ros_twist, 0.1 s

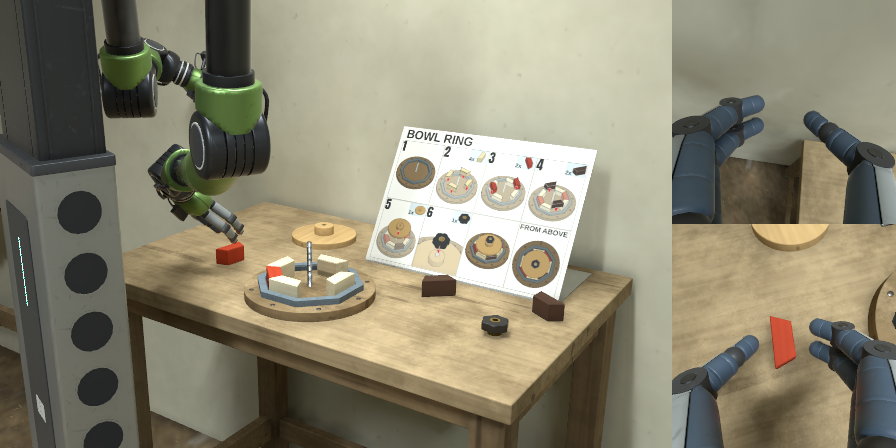R 273 217 73, 68 8 -73, 17 -99 4, 46, tips 0 -32 146, 12 31 147, -12 31 146. L 481 619 262, 74 35 -57, 42 -91 0, 36, tips 0 27 145, 12 -26 146, -12 -26 146. Base. Camera -436 -1231 600, 54 79 -31, 83 -56 0

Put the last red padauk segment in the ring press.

right_twist: {linear: {x: 0.030, y: 0.010, z: -0.104}, angular: {x: 0.00, y: 0.00, z: 0.00}}
right_gripper: {position: 0.047}
right_thumb: {thumb_x: 0.000, thumb_y: 0.000, thumb_z: 0.000}
right_index: {index_x: 0.000, index_y: 0.000, index_z: 0.000}
right_middle: {middle_x: 0.000, middle_y: 0.000, middle_z: 0.000}
left_twist: {linear: {x: 0.000, y: 0.000, z: 0.000}, angular: {x: 0.00, y: 0.00, z: 0.00}}
left_gripper: {position: 0.036}
left_thumb: {thumb_x: 0.000, thumb_y: 0.000, thumb_z: 0.000}
left_index: {index_x: 0.000, index_y: 0.000, index_z: 0.000}
left_middle: {middle_x: 0.000, middle_y: 0.000, middle_z: 0.000}
cmd_vel: {linear: {x: 0.000, y: 0.000}, angular: {z: 0.00}}
